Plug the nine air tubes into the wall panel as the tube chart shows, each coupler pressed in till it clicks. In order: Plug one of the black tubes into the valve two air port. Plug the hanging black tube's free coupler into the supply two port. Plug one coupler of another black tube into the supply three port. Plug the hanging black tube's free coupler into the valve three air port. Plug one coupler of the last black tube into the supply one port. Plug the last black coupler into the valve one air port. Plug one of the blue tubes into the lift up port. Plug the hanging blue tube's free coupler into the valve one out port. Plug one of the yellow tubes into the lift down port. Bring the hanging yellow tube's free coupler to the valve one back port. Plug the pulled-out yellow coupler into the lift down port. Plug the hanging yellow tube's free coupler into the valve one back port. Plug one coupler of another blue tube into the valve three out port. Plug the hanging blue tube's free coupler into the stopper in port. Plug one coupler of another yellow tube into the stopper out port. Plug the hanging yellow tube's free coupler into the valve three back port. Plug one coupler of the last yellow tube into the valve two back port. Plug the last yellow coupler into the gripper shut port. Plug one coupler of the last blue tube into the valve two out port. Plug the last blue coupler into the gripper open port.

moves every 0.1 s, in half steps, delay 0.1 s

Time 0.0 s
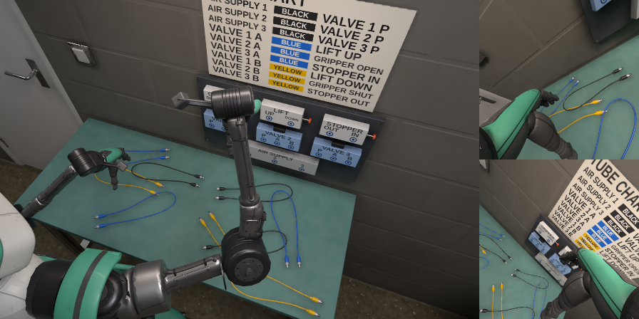C553 R495649382500600501515499599096t515488623i521606624m504606625r487607622l472604602e499672315 L396734411501600500485500401096t515512623i521394624m504394625r487393622l472396602e324733363

hold
R500504500 L500506500e505510496
R501518503e501518506 L500518500e513528492
R499536504e503536507 L500536500e517550489
R499550504e504544501 L500548500e518562488
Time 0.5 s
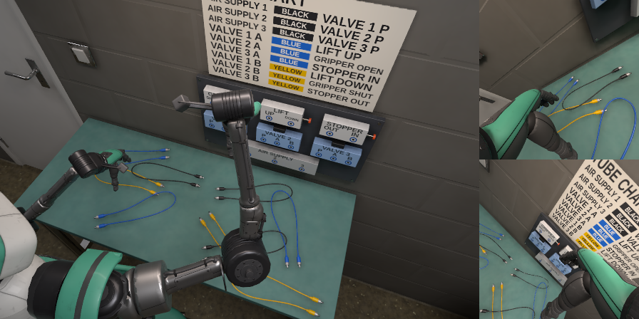C553 R495652382500600501515499599096t515488623i521606624m504606625r487607622l472604602e499674315 L396737411501600500485500401096t515512623i521394624m504394625r487393622l472396602e325736362

R501558503497500501500e507548493 L502558501497500501500e517566485
R502548501e506542494 L502548501e515560491
R500538500e504540501 L500540500e514556497
R499536497e503542502 L498538499e513556499
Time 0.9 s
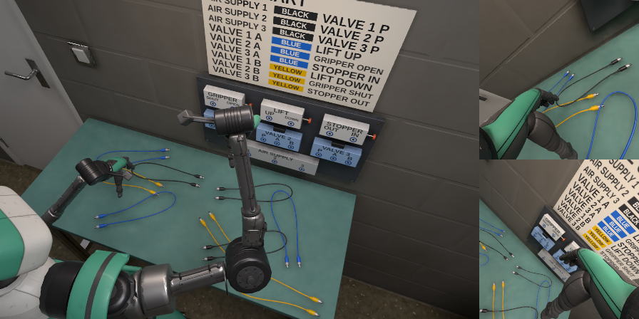C553 R495663383499600499515501599096t515488623i521606624m504606625r487607622l472604602e500684314 L396747412501600499486499401096t515512623i521394624m504394625r487393622l472396602e329749359

R498538499e503542502 L498540499e513556499
R498540499e504542501 L500540500e517556497
R499538497e504542501 L500536500e519556496
R501528496502500501500e502538508 L501524498502500501500e523552501
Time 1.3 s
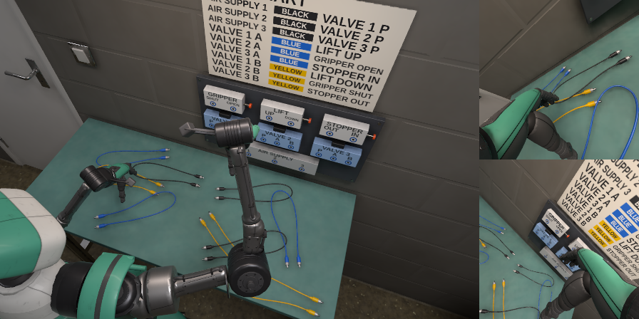C553 R495672382500600499515501599096t515488623i521606624m504606625r487607622l472604602e501693314 L395757412501600499486499401096t515512623i521394624m504394625r487393622l472396602e332761359

R500510493503500499500e500524512 L501508498503500499500e524538499
R499498494e500508507 L500498500e517516497
hold
hold
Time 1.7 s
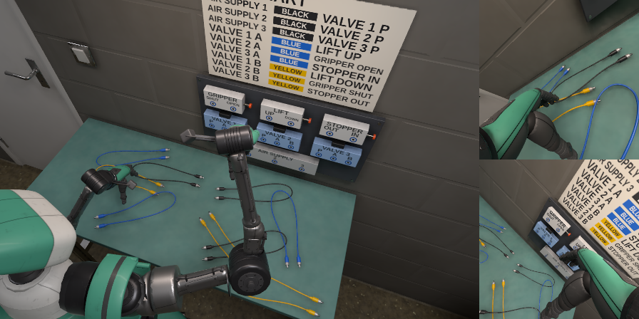C553 R495674382500600501515499599096t515488623i521606624m504606625r487607622l472604602e501698316 L396759412501600500486500401096t515512623i521394624m504394625r487393622l472396602e336769358

L499504497
hold
Le481492518
Le458480542
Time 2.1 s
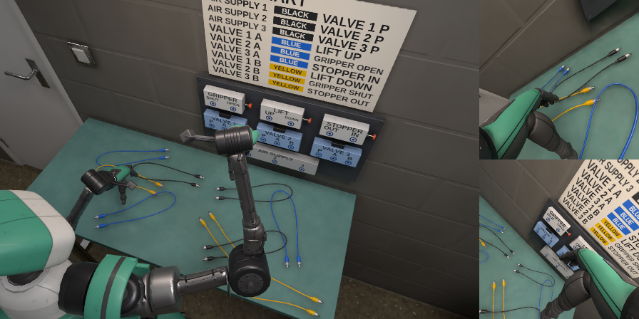C553 R495674381500600501515499599096t515488623i521606624m504606625r487607622l472604602e501698316 L396759411501600500486500401096t515512623i521394624m504394625r487393622l472396602e336769358

Le447470556
L499498502e446462558
L499498502e447456556
Le449450553
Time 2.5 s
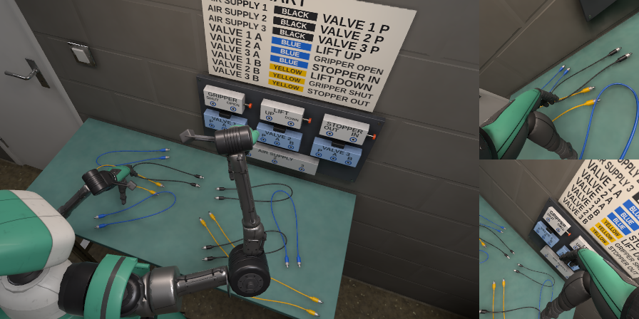C553 R495674382500600501515499599096t515488623i521606624m504606625r487607622l472604602e501698316 L396759411500600501486501401096t515512623i521394624m504394625r487393622l472396602e326763368

Le452446548
Le456440545
L499498502e460436543
Le462434540
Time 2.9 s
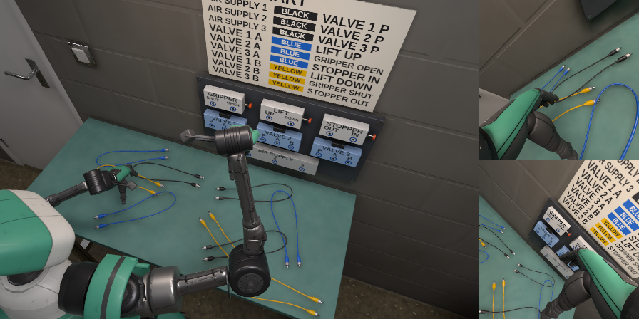C553 R495674382500600501515499599096t515488623i521606624m504606625r487607622l472604602e501698316 L396759411500600500485500401096t515512623i521394624m504394625r487393622l472396602e316751379

Le467428536
Le470424531
L500498500501500498500e475422527
L500498500e480420523
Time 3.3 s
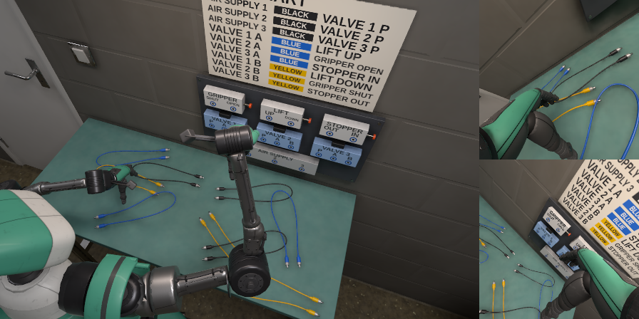C553 R495674382500600501515499599096t515488623i521606624m504606625r487607622l472604602e501698316 L396759411500600500485500401096t515512623i521394624m504394625r487393622l472396602e309736387

L500498500e485418519
Le488416514
L500498500e493414510
Le498414506
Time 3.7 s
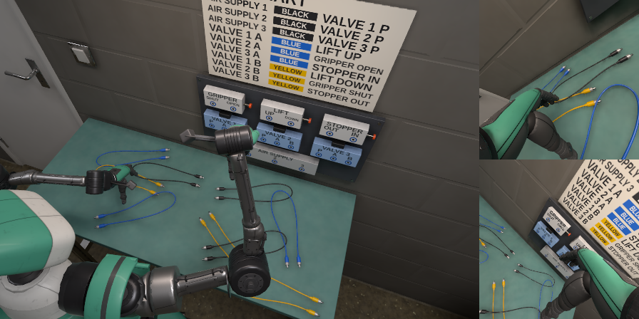C553 R495674382500600501515499599096t515488623i521606624m504606625r487607622l472604602e501698316 L395759411501600501486501401096t515512623i521394624m504394625r487393622l472396602e306718391

R497500501501500498500 L496494502e497418501
R488504504502500489500 L476480508498490499500e484444495
R476508508504500479500 L451466516500480500500e471466490
R464512512508500469500 L433456523499474502500e457476486
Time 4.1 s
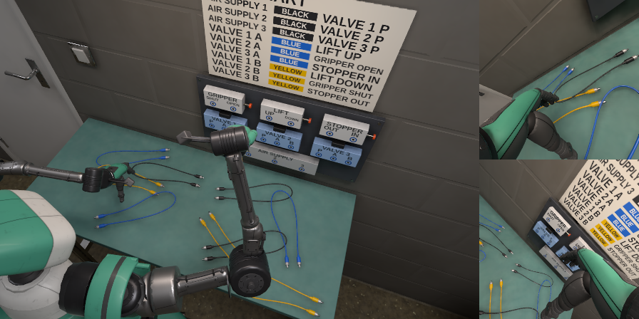C553 R494675382505600502515497599096t515488623i521606624m504606625r487607622l472604602e501698316 L392757413501600500491500400096t515512623i521394624m504394625r487393622l472396602e304702391

R460514514509500465500 L421448525499470502500e452478483
R459516516508500462500 L424448525499468502500e454480482
R459520516508500462500 L434456521499472502500e465486484
R459518516510500463500 L461472515499484502500e478492490
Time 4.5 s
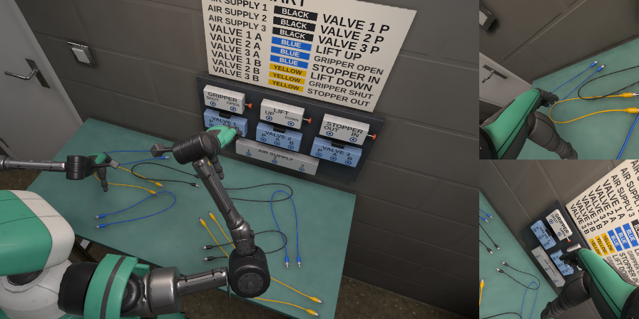C553 R486678386531595507513488598096t515488623i521606624m504606625r487607622l472604602e501699316 L376747418500600500512500401096t515512623i521394624m504394625r487393622l472396602e295698388

R460518514510500463500 Le492498497
R460518514510498463500 L500500500
R461518515508500462500
R461518515508500462500
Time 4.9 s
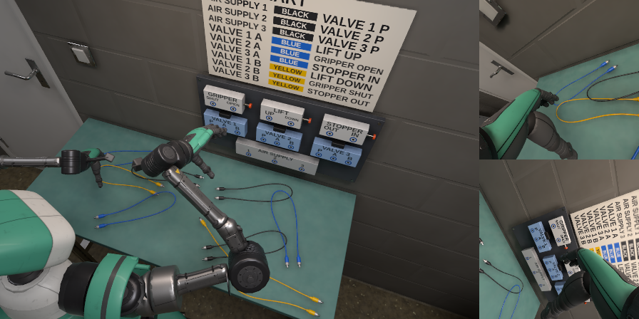C553 R479681389553584513509479597096t515488623i521606624m504606625r487607622l472604602e501699318 L373744419500600500517500401096t515512623i521394624m504394625r487393622l472396602e292697387

R459518516510500463500
R459520516510500463500
R461520515508500462500
R461520515508500462500e491490528
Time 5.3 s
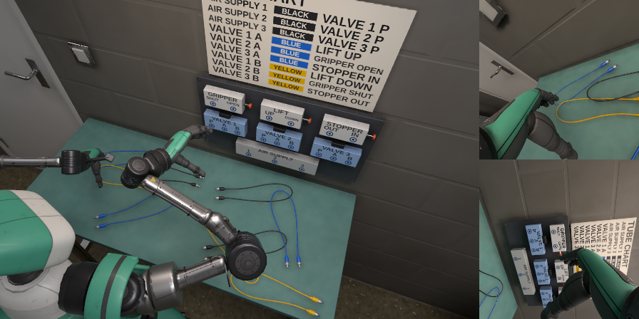C553 R470685393576562518502470596096t515488623i521606624m504606625r487607622l472604602e499700325 L373744419500600500517500401096t515512623i521394624m504394625r487393622l472396602e292697387

R461520515508500462500e489472517 Le500500500
R461520515508500462500e488454511 Le500502500
R463522516510500463500e481438511
R463522516510500463500e475420510
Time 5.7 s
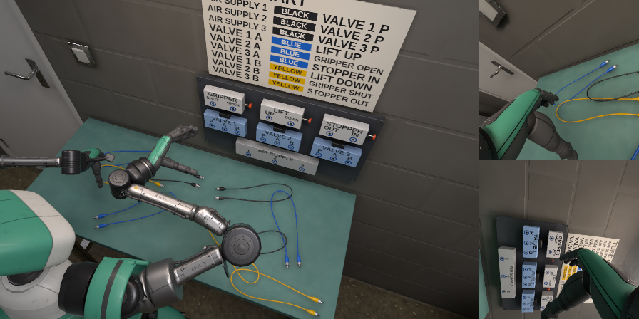C553 R464688396589540520494466594096t515488623i521606624m504606625r487607622l472604602e497694330 L373745419500600500517500401096t515512623i521394624m504394625r487393622l472396602e292697387

R466522516507498464500e461406508
R469522515505496463500e458418513
R471520515503494466500e462440518
R479514510498492477500e475468512
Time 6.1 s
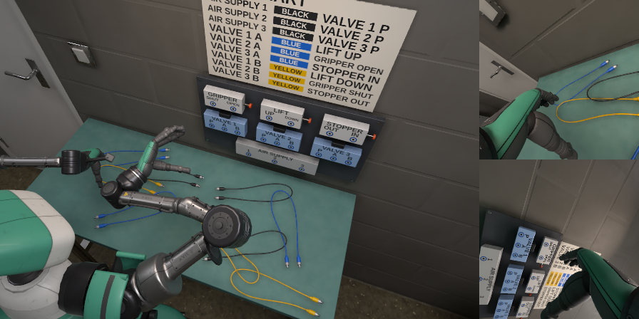C553 R456691400596512524482463591096t515488623i521606624m504606625r487607622l472604602e489676333 L373744419500600500517500401096t515512623i521394624m504394625r487393622l472396602e292697387

R492506505
R500502500
hold
hold
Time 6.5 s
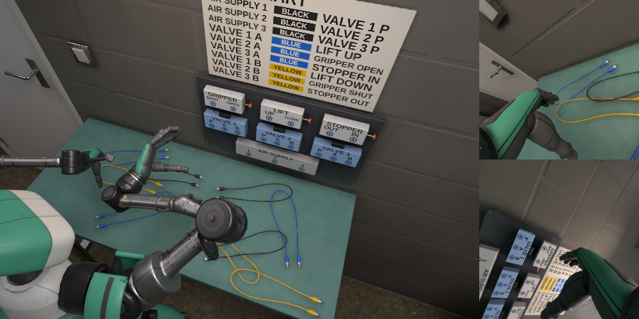C553 R453692402596503527476466591096t515488623i521606624m504606625r487607622l472604602e486672335 L373744419500600500517500401096t515512623i521394624m504394625r487393622l472396602e292696387

hold
R498510513497492505500
R501520527491482511500
R504528538487474516500
R504530545486470517500e541554467
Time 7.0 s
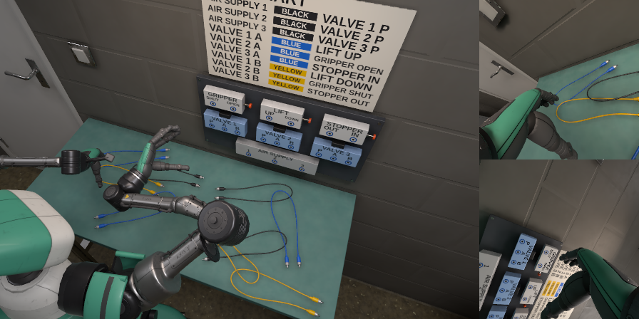C553 R453695405594507532471468590096t515488623i521606624m504606625r487607622l472604602e488675333 L373744419500600500517500401096t515512623i521394624m504394625r487393622l472396602e292696387

R504532548486470517500
R512532548486470517500
R536522543488468507500
R566510534493466493500
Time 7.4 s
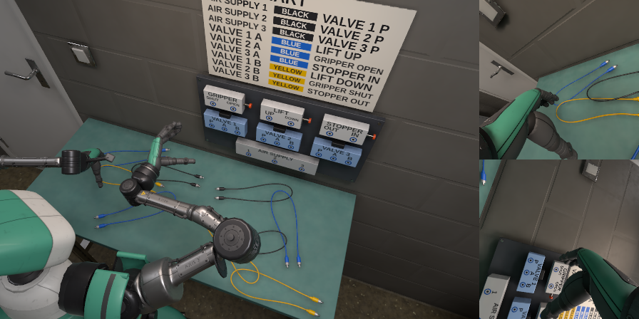C553 R454702416584522550457473586096t515488623i521606624m504606625r487607622l472604602e496685326 L373745419500600500517500401096t515512623i521394624m504394625r487393622l472396602e292697387

R586498522499470483500
R589492513502474475500
R565488507501476469500
R532486502500478467500
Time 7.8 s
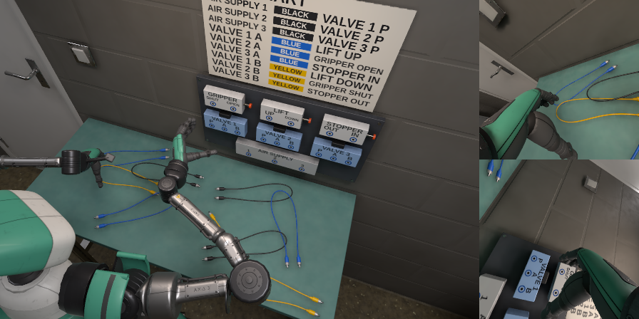C553 R470702422574515565437481576096t515488623i521606624m504606625r487607622l472604602e503702306 L374744419500600500517500401096t515512623i521394624m504394625r487393622l472396602e292697387

R510484499500480467500
R501484498497482467500
R499484497497482467500
R501486498497482467500
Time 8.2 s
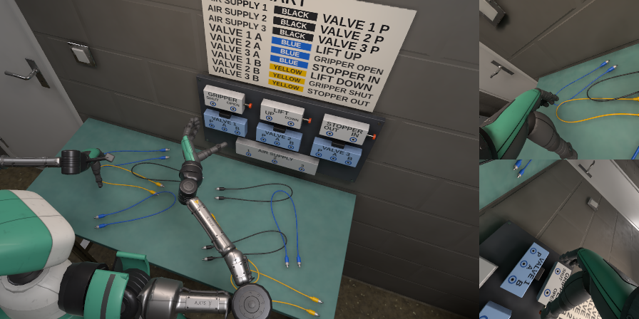C553 R474699422565498576424500565096t515488623i521606624m504606625r487607622l472604602e503710298 L373744419500600500517500401096t515512623i521394624m504394625r487393622l472396602e292697387

R501484498497482467500
R497486498497482467500
R491490496497480467500
R482496498495478468500
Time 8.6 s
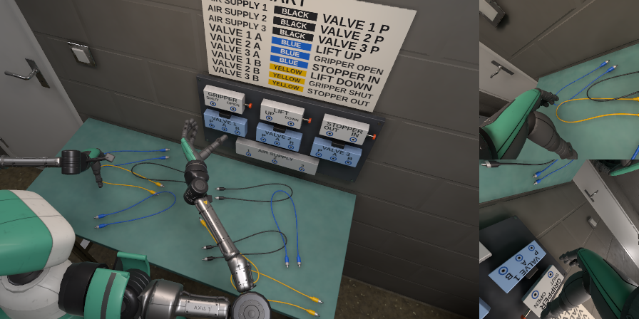C553 R473695422553486584419520555096t515488623i521606624m504606625r487607622l472604602e502712294 L373744419500600500517500401096t515512623i521394624m504394625r487393622l472396602e292697387

R466504497495476471500
R452514497493472474500
R446520496492472476500
R443520496492472476500
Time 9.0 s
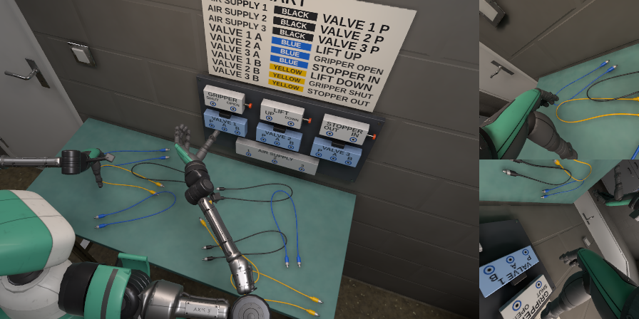C553 R466696422533480592417540539096t515488623i521606624m504606625r487607622l472604602e502712293 L373744419500600500517500401096t515512623i521394624m504394625r487393622l472396602e292697387

R441518495492470476500
R443518496492470476500
R442520498493472474500
R442520498493472474500
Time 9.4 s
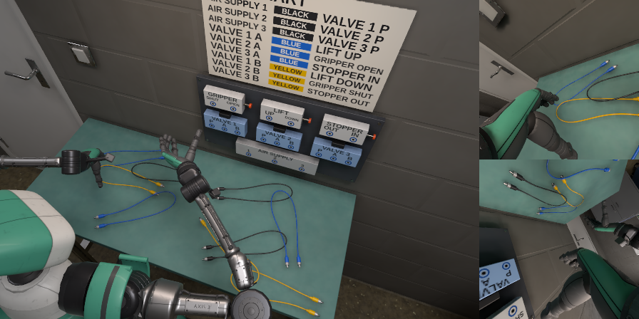C553 R453700421510482598420556519096t515488623i521606624m504606625r487607622l472604602e502709296 L373744419500600500517500401096t515512623i521394624m504394625r487393622l472396602e292697387

R442518498492470476500
R445518497490470475500
R445518497490472475500
R446518498492474476500
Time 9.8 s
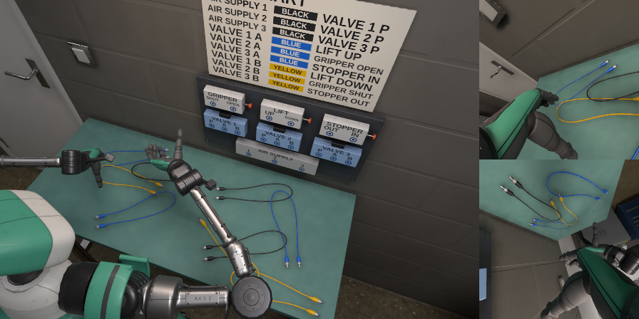C553 R440705421486488598430571499096t515488623i521606624m504606625r487607622l472604602e503705303 L373744419500600500517500401096t515512623i521394624m504394625r487393622l472396602e292697387

R455514499493478481500
R465510499495482485500
R479504499e496486514
Re498490503
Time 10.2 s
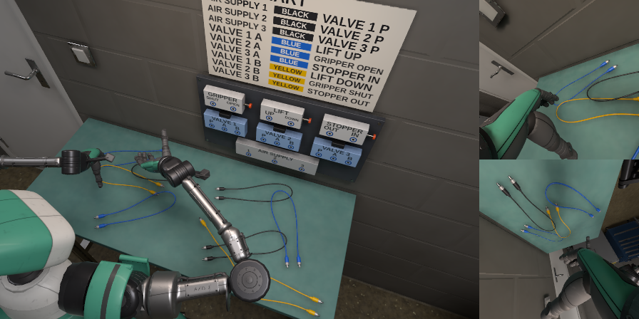C553 R429708421469496595443580484096t515488623i521606624m504606625r487607622l472604602e502701311 L373745419500600500517500401096t515512623i521394624m504394625r487393622l472396602e292697387

R500498500500500500500
hold
hold
B499496499
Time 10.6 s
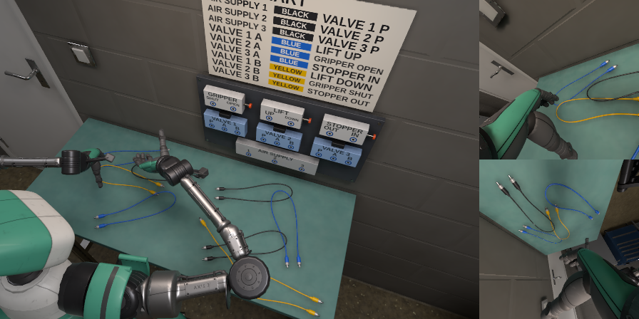C553 R428708421468497595444581483096t515488623i521606624m504606625r487607622l472604602e502700311 L373744419500600500517500401096t515512623i521394624m504394625r487393622l472396602e292696387

B497490496
B495482493
B493475490
B491468488
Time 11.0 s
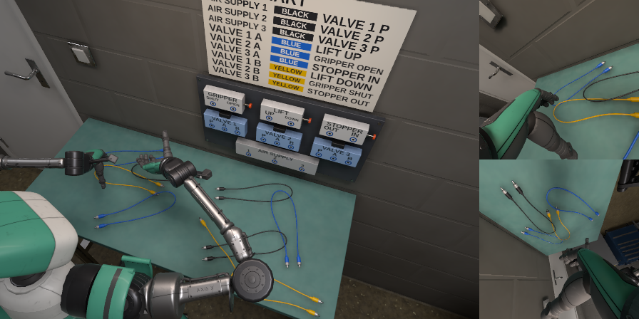C553 R433708419469497595444581484096t515488623i521606624m504606625r487607622l472604602e506700308 L378745418500600499516499401096t515512623i521394624m504394625r487393622l472396602e297696386

B489463486
B487458484
B486454482
B485450480
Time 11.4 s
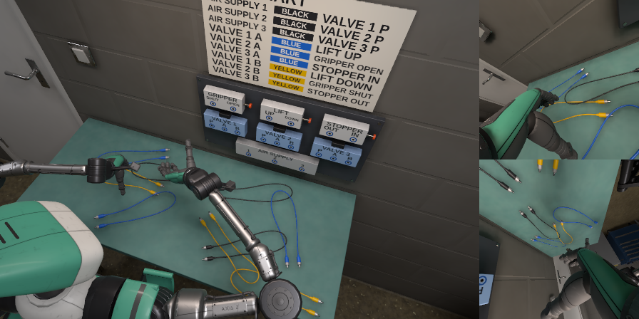C553 R453709409473497596443581486096t515488623i521606624m504606625r487607622l472604602e521700296 L398745410500600499512499401096t515512623i521394624m504394625r487393622l472396602e315696382

B485448480
B484448480
B484449480
B485450480
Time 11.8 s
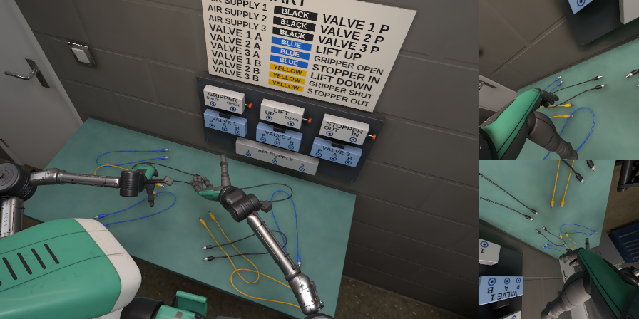C553 R480709394478497598442581490096t515488623i521606624m504606625r487607622l472604602e541700277 L426745399499600500506500400096t515512623i521394624m504394625r487393622l472396602e341696376

B486452482
B487456483
B489461485
B490467487
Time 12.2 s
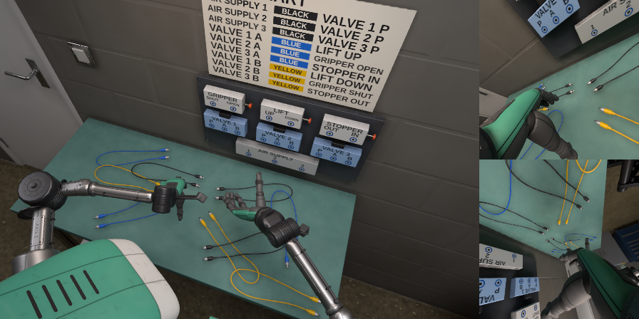C553 R505709379484497599441581493096t515488623i521606624m504606625r487607622l472604602e559700259 L451744386499600500500500400096t515512623i521394624m504394625r487393622l472396602e365696368

B492473490
B494480492
B497487495
L496500502
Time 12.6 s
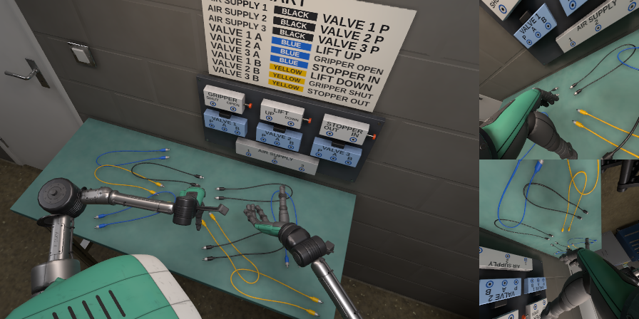C553 R519708369487497599441581495096t515488623i521606624m504606625r487607622l472604602e569700248 L465744378499600500497500400096t515512623i521394624m504394625r487393622l472396602e378696363

hold
hold
hold
hold
